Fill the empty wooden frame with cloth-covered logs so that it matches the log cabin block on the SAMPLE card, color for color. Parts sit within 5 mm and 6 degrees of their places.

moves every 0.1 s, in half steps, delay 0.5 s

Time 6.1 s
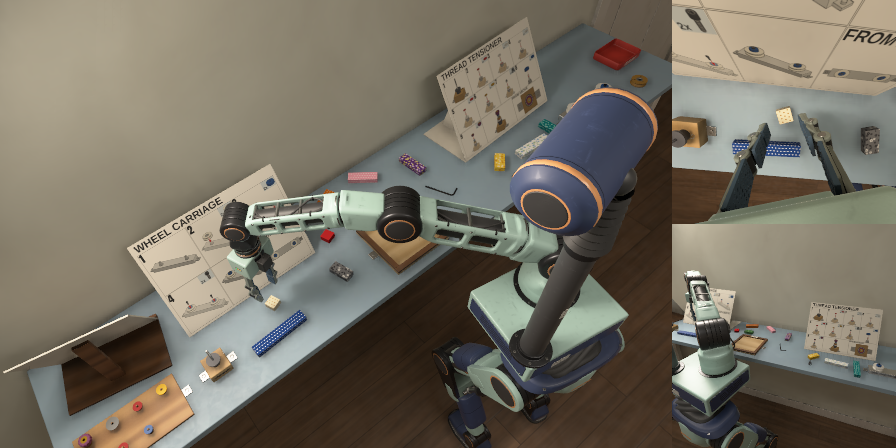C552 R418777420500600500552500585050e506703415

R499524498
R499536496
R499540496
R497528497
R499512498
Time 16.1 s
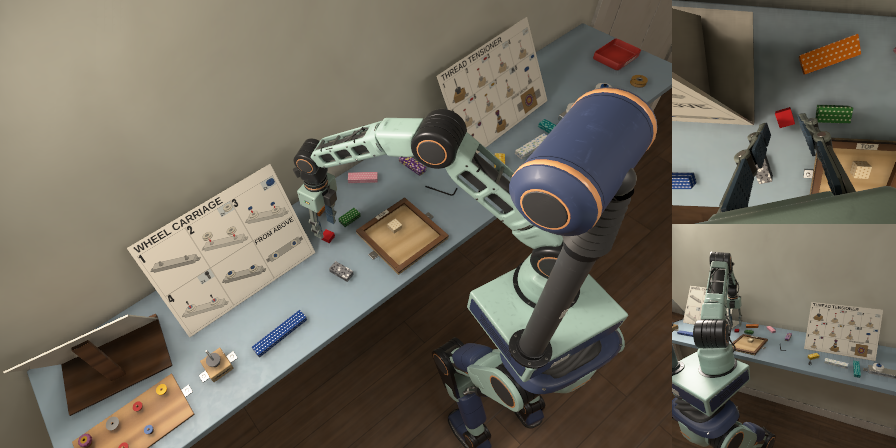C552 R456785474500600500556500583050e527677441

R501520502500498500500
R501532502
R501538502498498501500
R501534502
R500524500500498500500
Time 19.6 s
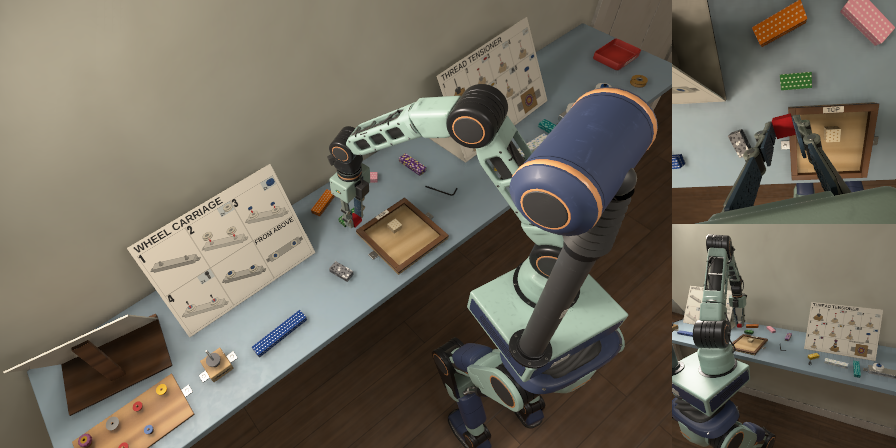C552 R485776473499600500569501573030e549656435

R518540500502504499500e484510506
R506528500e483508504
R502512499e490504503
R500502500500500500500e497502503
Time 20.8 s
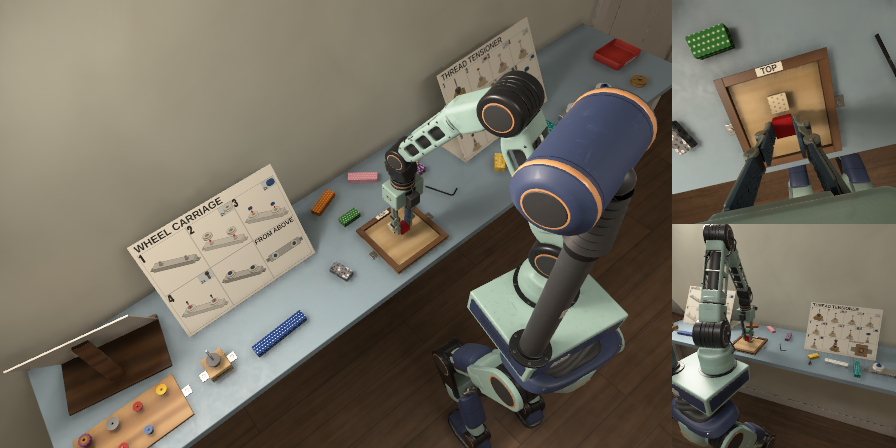C552 R512786472500600500580500560030e556652434

R500512500
R500510503
R500508503
R498510501
R499512498
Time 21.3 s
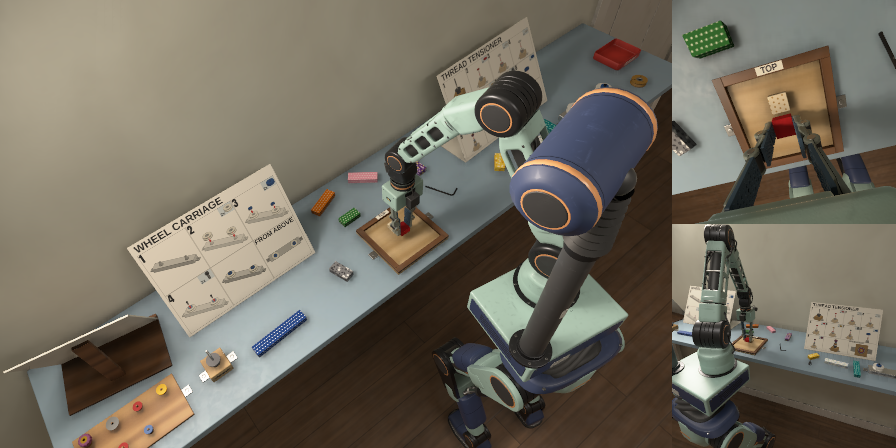C552 R512788472500600499580500560030e555653435

R500512500
R498510501
R498506501
R498504501500500500510
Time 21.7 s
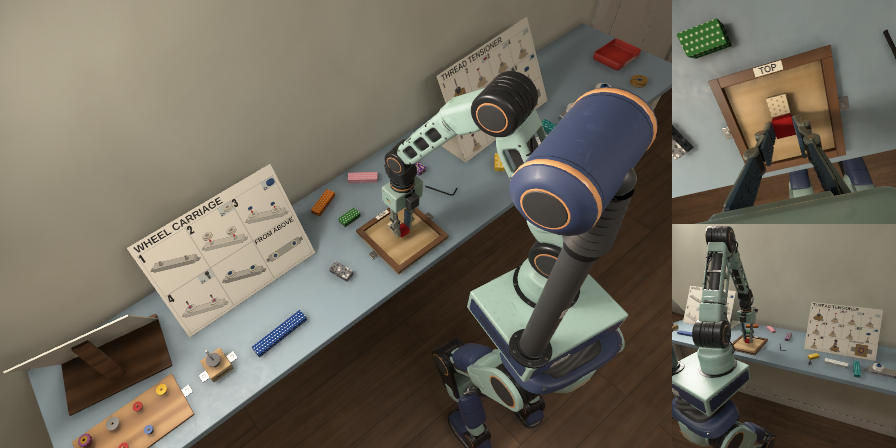C552 R512790472500600499580501560030e554653436

hold
hold
hold
R500502500
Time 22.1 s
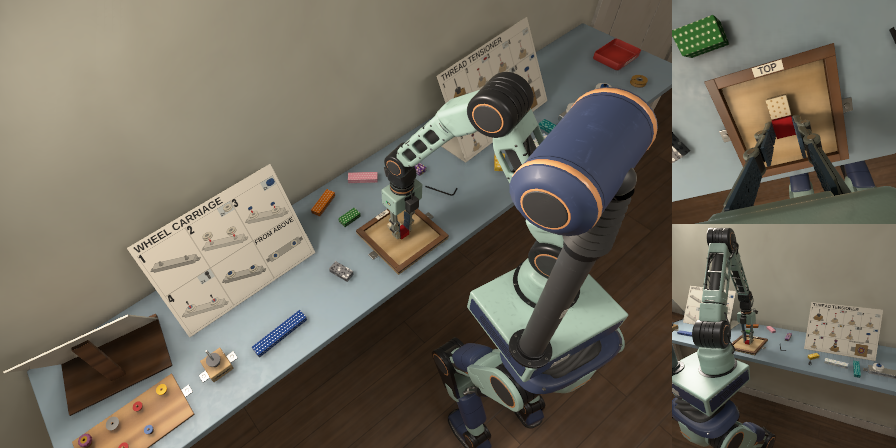C552 R511793473500600499580501560030e553655437

hold
R500500500
hold
hold
R500488500
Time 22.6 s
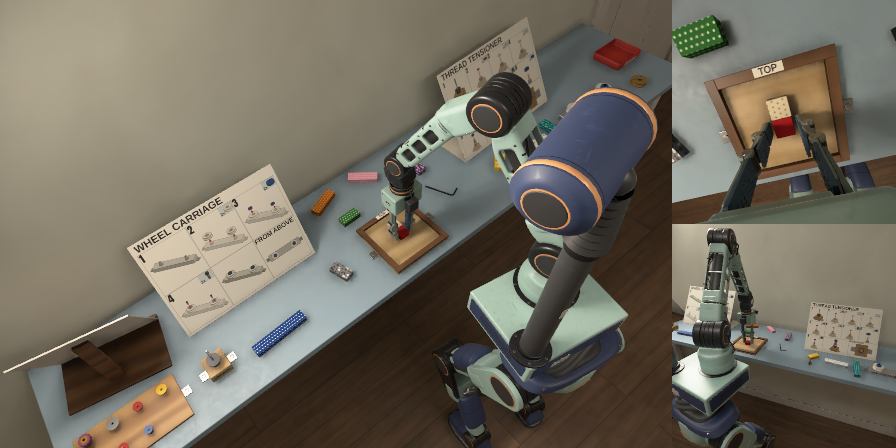C552 R511793473500600499580501560041e552655437

R501474502500500500540
R508452506500498500540
R519438516500496500540
R544446536500488500534
R569462557500482500500
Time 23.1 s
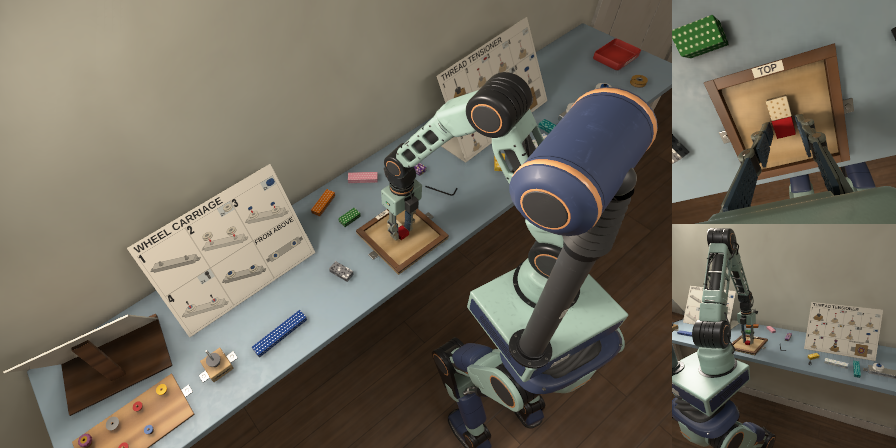C552 R511793473500600499580501560041e552655437

R587480568500478500500
R591492572502476499500
R593498576500474497500
R593498576500474497500
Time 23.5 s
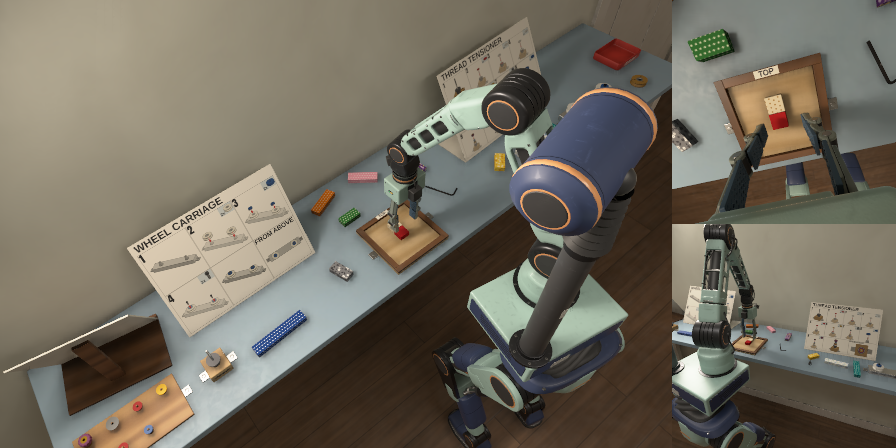C552 R516781477500600499577501564073e561650434

R596498576502476499500
R596498576502476499500
R596500576502474499500
R595500574500474500500
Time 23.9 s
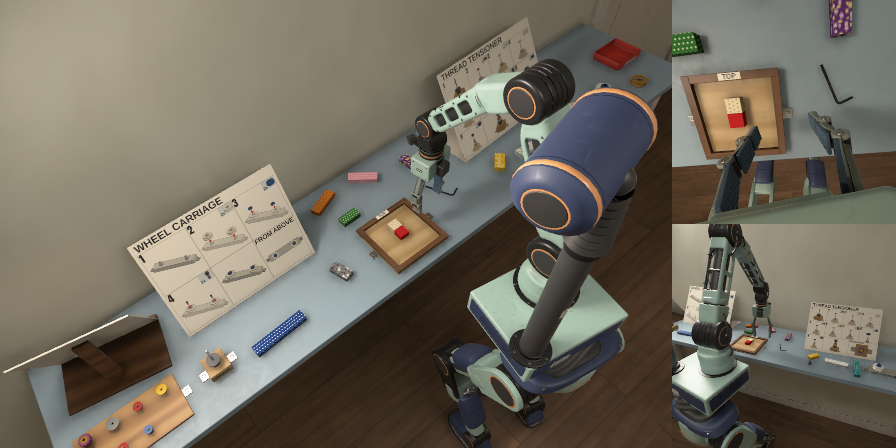C552 R536778492500600499564501577081e570649438

R595500574502476499500
R596500576502476499500
R593502576502476499500
R591504572502476499500e530528545
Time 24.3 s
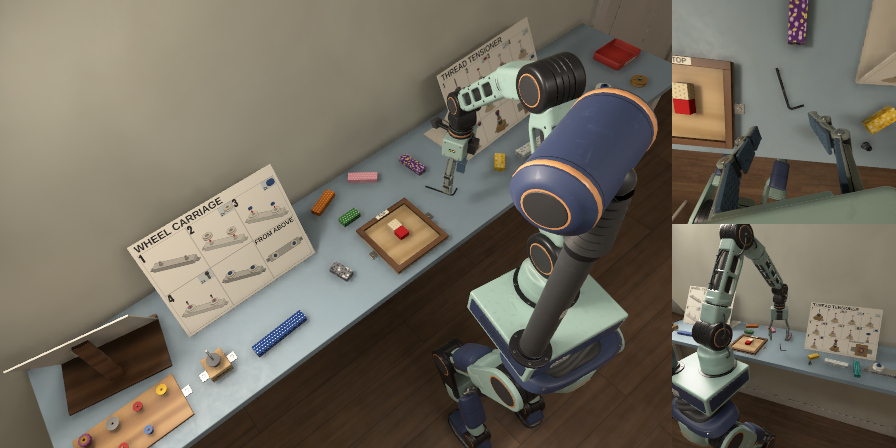C552 R558777509500600499548501588081e577650446

R580514563502478499500e528530545
R567524554502482499500e526532543
R544532536502488499500e519528534
R524534519502494499500e509522523
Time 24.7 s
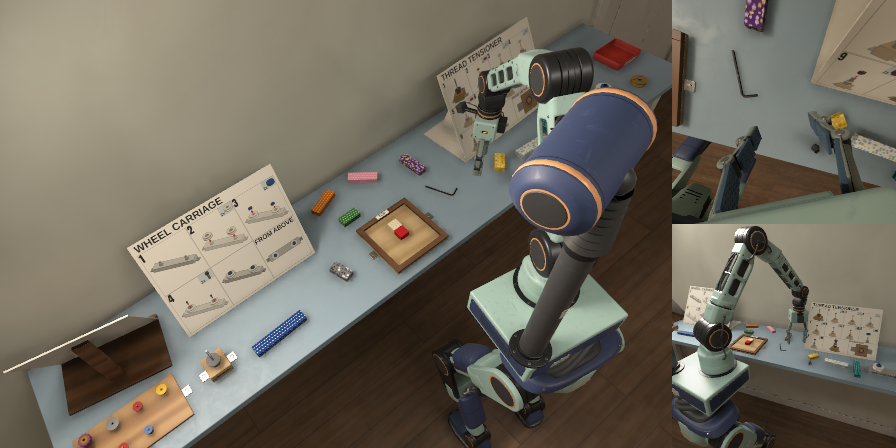C552 R576777523500600499533501594081e583654454

R509524508e503512513
R503512503e500504506
Re498500501
R499502498
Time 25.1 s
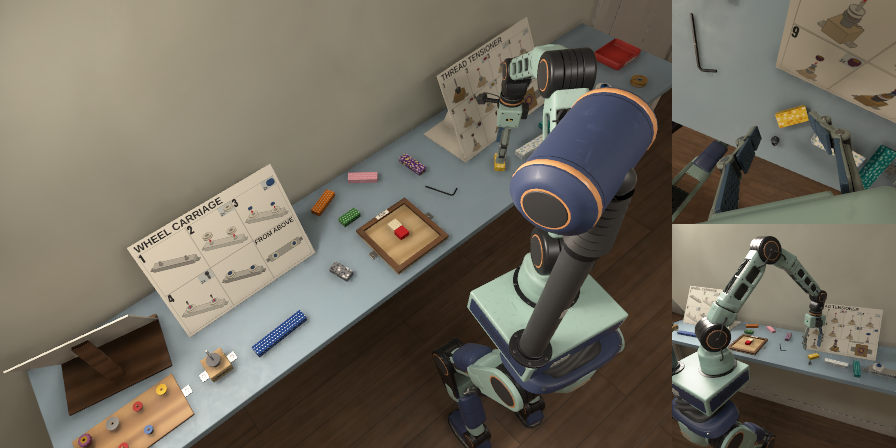C552 R594782537500600499517501598081e591662466

hold
hold
R498510501
R495520504
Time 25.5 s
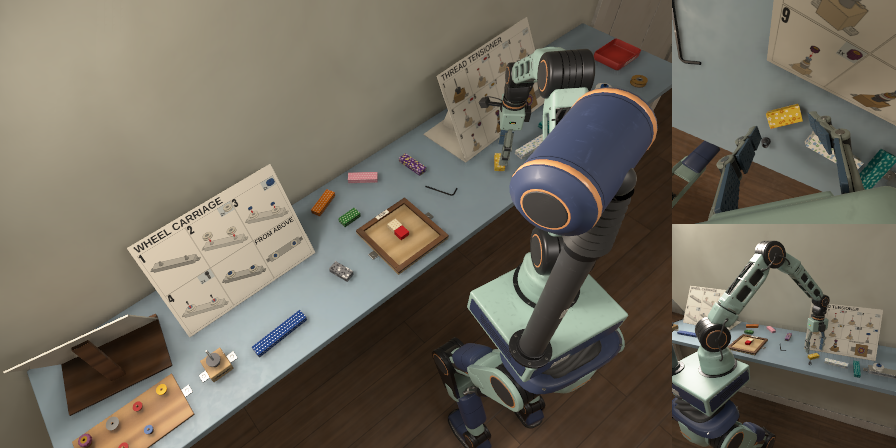C552 R595786538500600500516500599081e592664468

R495530504
R497536503501502502500
R498532501
R500522500
R499514498
